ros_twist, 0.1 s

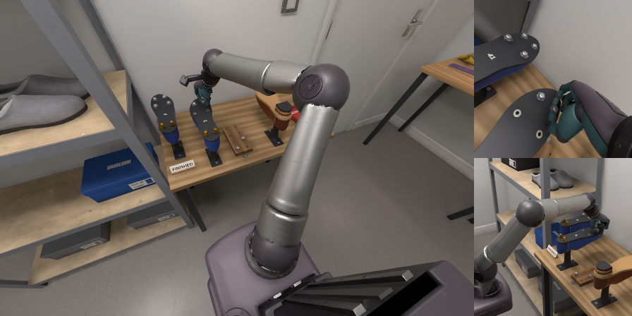R 659 -10 166, -2 -1 -100, 98 19 -2, 4, tips 17 33 106, 20 60 108, 7 43 68, -10 40 61, -21 40 55. Base. Camera 10 122 626, 56 -25 -79, -40 -91 0

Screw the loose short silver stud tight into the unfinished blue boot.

twist: {linear: {x: -0.001, y: 0.004, z: 0.003}, angular: {x: 0.00, y: -0.03, z: -1.97}}
gripper: {position: 0.000}
thumb: {thumb_x: 0.000, thumb_y: 0.000, thumb_z: 0.000}
index: {index_x: 0.000, index_y: 0.000, index_z: 0.000}
middle: {middle_x: 0.000, middle_y: 0.000, middle_z: -0.009}
ring: {ring_x: 0.001, ring_y: 0.005, ring_z: -0.015}
little: {little_x: 0.000, little_y: 0.000, little_z: 0.000}
cmd_vel: {linear: {x: 0.000, y: 0.000}, angular: {z: 0.00}}
